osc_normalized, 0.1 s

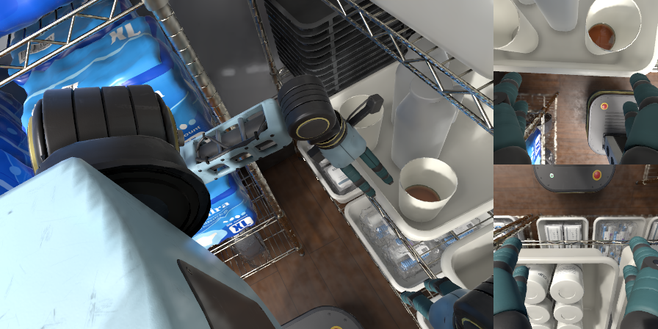R 285 7 257, 0 0 -100, 0 100 0, 112, tips 19 -66 131, 19 66 131, -19 66 131, -19 -66 131. L 341 311 232, 34 2 -94, 3 -100 -1, 112, tips 19 66 131, 19 -66 131, -19 -66 131, -19 66 131. Camera 170 30 773, -2 59 -81, 88 -38 -30

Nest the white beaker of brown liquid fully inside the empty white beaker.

[0.000, 0.000, 0.000, 0.000, 0.000, 0.000, -1.00, 0.000, 0.000, 0.000, 0.000, 0.000, 0.000, 0.000, 0.000, 0.000, 0.000, 0.000, 0.000, 0.094, -0.067, -0.058, 0.005, -0.111, -0.005, -1.00, 0.000, 0.000, 0.000, 0.000, 0.000, 0.000, 0.000, 0.000, 0.000, 0.000, 0.000, 0.000]
